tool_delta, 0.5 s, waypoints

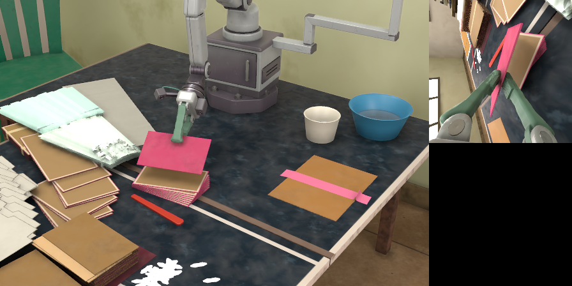R -97 722 1311, -25 56 -79, 16 83 53, 1. Camera 1333, 0 49 87, 100 1 0

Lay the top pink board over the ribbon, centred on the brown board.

R344507475501443462499
